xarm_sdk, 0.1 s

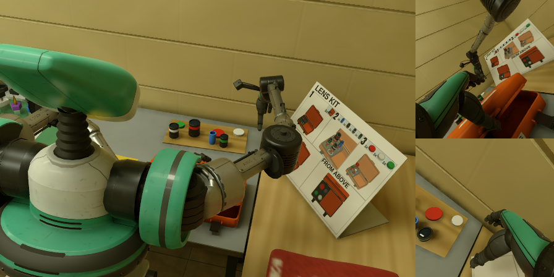R 721 -329 120, -1 -1 -100, 100 5 -1, 96, tips 15 -9 124, 21 102 125, 4 102 125, -12 103 122, -28 102 103. L 339 -196 132, 54 -37 -75, -63 42 -66, 96, tips 18 11 123, 21 -104 125, 4 -106 125, -13 -107 122, -27 -102 104. Base. Camera -520 -369 950, 78 14 -60, 22 -98 5
right.set_servo_cartesian([721.1, -328.6, 120.3, -179.4, 0.3, 93.0])
right.set_gripper_position(850)
right.move_thumb(15.1, -9.0, 124.0)
right.move_index(21.0, 102.2, 125.0)
right.move_middle(4.0, 102.4, 125.2)
right.move_ring(-12.4, 103.3, 121.7)
right.move_little(-28.1, 102.4, 103.4)
left.set_servo_cartesian([339.0, -195.7, 132.0, -139.0, 0.0, -124.0])
left.set_gripper_position(850)
left.move_thumb(18.0, 11.2, 122.9)
left.move_index(21.1, -104.0, 124.8)
left.move_middle(3.9, -106.4, 125.5)
left.move_ring(-12.6, -106.9, 121.9)
left.move_little(-27.4, -101.5, 103.8)
base.move(0.0, 0.0, 0.0)

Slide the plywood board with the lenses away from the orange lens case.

right.set_servo_cartesian([730.4, -319.7, 75.8, -179.3, 0.3, 93.5])
right.move_thumb(15.1, -9.8, 124.2)
right.move_middle(4.0, 102.3, 125.3)
right.move_ring(-12.5, 103.4, 121.7)
right.move_little(-28.1, 102.9, 103.4)
left.set_servo_cartesian([330.8, -197.9, 115.9, -137.6, -0.2, -130.0])
left.move_thumb(16.0, 5.2, 123.9)
left.move_index(21.1, -105.9, 124.7)
left.move_middle(3.9, -106.6, 125.4)
left.move_ring(-12.5, -106.2, 121.1)
left.move_little(-28.2, -104.6, 101.6)
base.move(-0.1, 0.0, 0.0)
